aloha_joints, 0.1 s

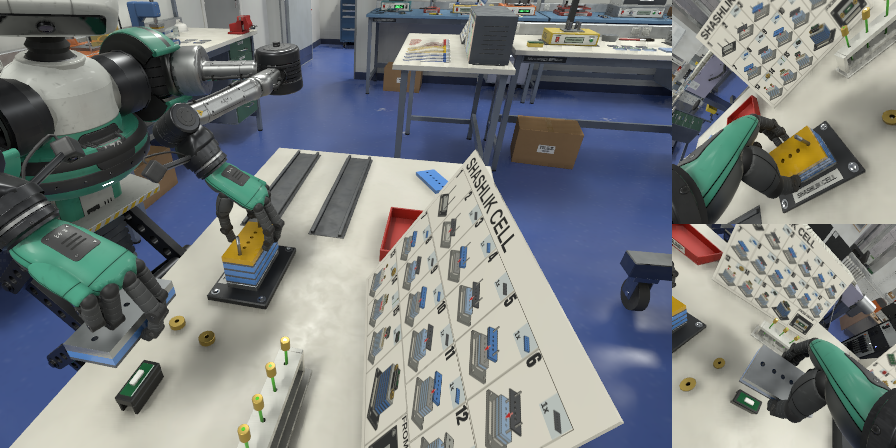R joints 118 93 -98 133 76 -68 36, 431 -294 148, 0 0 -100, 99 14 0, 51, tips 15 12 124, 24 78 125, 6 78 125, -10 42 56, -22 42 51. L joints 102 21 -94 119 57 -98 103, 423 -23 84, -2 4 -100, -99 -14 1, 53, tips 15 -12 124, 24 -80 125, 7 -80 125, -10 -40 66, -22 -39 59. Torso joints 230. Base. Camera 777 -516 496, -30 78 -54, 93 36 0
[1.775, 0.364, -1.639, 2.069, 0.997, -1.708, 1.803, 0.55, 0.015, -0.012, 0.124, 0.024, -0.080, 0.125, 0.007, -0.080, 0.125, -0.010, -0.040, 0.066, -0.022, -0.039, 0.059, 2.059, 1.616, -1.714, 2.327, 1.334, -1.192, 0.624, 0.53, 0.015, 0.012, 0.124, 0.024, 0.078, 0.125, 0.006, 0.078, 0.125, -0.010, 0.042, 0.056, -0.022, 0.042, 0.051, 0.230, 0.000, 0.000, 0.000]

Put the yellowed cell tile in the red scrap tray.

[1.775, 0.365, -1.639, 2.071, 0.997, -1.709, 1.805, 0.39, 0.016, -0.026, 0.122, 0.023, -0.072, 0.124, 0.007, -0.073, 0.124, -0.010, -0.040, 0.063, -0.021, -0.039, 0.057, 2.062, 1.616, -1.711, 2.328, 1.337, -1.196, 0.624, 0.37, 0.016, 0.034, 0.121, 0.023, 0.066, 0.123, 0.006, 0.066, 0.122, -0.010, 0.041, 0.057, -0.021, 0.042, 0.051, 0.230, 0.000, 0.000, 0.000]
